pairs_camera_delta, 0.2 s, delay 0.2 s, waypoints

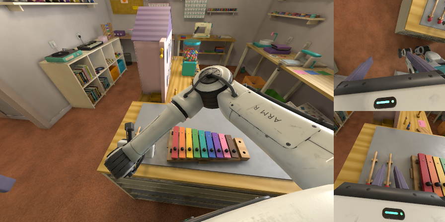R -98 138 545, 8 2 100, 99 8 -8, 32. L -416 170 227, 0 72 70, 97 -17 17, 128. Base. Head -14 44. Camera 539, 0 -72 -69

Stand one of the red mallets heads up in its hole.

R: position x=+1 y=+1 z=+1 rotation rx=-0.1 ry=-0.1 rz=+0.0 | L: position x=+0 y=+0 z=+0 | head pan=+0.2 tilt=+0.0
